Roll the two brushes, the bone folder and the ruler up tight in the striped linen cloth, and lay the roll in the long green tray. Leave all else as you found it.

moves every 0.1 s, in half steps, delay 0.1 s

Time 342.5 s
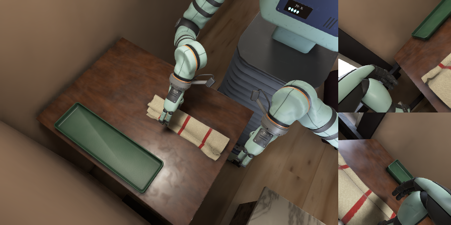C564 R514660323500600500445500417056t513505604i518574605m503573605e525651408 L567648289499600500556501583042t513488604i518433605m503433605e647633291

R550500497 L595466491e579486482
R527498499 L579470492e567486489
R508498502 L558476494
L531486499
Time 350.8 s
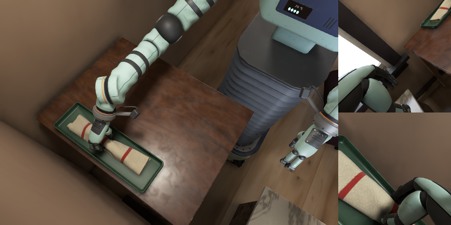C564 R453666300497600496444495417021t512517605i518551606m504550606e503628385 L585641287500600500556500583042t513488604i518433605m503433605e663630288

hold
hold
hold
Rt502525493i499487495m500494497
Rt501511498i499501499m499506499
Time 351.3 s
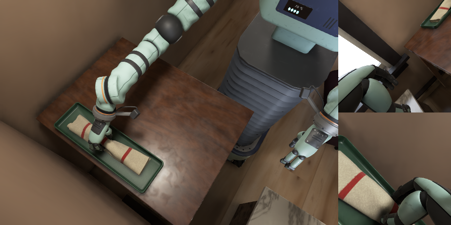C564 R453666300497600496444495417022t512517605i518551606m504550606e503628385 L585641287500600500556500583042t513488604i518433605m503433605e663630288

Rt500495500i500516500m499516500
Rt500489499i500520499m499519499
Rt500486500i500519499m500517500
Rt500492499i500509499m500509499
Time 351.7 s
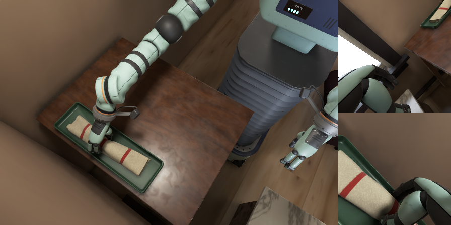C564 R453667300497600496444495417047t512509605i518570606m503569605e503628385 L585642287500600500556500583042t513488604i518433605m503433605e663630288

Rt500497500m500503500
Ri500499500
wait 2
R502484501
R504464502
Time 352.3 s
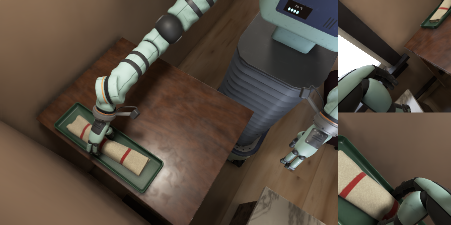C564 R453666300497600496444496417053t512506605i518572605m503572605e503628385 L585642287500600500556500583042t513488604i518433605m503433605e663630288

R512444512
R527430528
R545436545501500498500
R560452561
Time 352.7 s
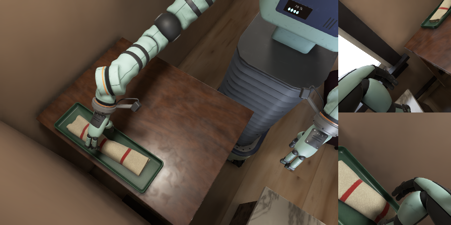C564 R457654304497600496444495417053t512506605i518572605m503572605e502630391 L585642287500600500556500583042t513488604i518433605m503433605e663630288

R567462569504502497500
R569468570
R569470570504500497500
R567470569504500495500
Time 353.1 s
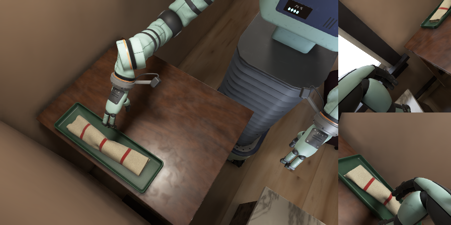C564 R471646319498600497443497418053t512506605i518572605m503572605e505637404 L585641287500600500556500583042t513488604i518433605m503433605e663630288

R559472558504500495500
R545478545
R529486529
hold
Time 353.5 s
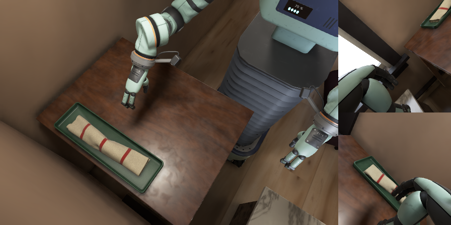C564 R483641330499600499443499418053t512506605i518572605m503572605e507639410 L585641287500600500556500583042t513488604i518433605m503433605e663630288

R503496504503500499500
hold
hold
hold
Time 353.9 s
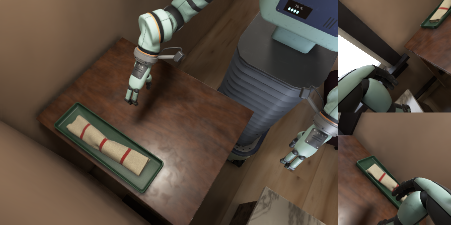C564 R483641331500600500443500418053t512506605i518572605m503572605e506639410 L585642287500600500556500583042t513488604i518433605m503433605e663630288

hold
R502498501
hold
hold
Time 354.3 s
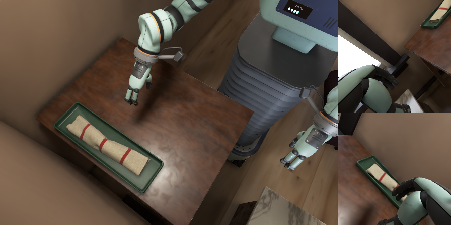C564 R483641331500600500443500418053t512506605i518572605m503572605e506639410 L585641287500600500556500583042t513488604i518433605m503433605e663630288

hold
hold
hold
hold
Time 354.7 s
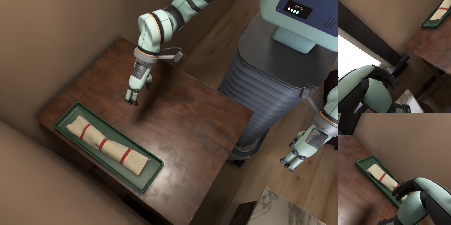C564 R483641331500600500443500418053t512506605i518572605m503572605e506639410 L585641287500600500556500583042t513488604i518433605m503433605e663630288

done
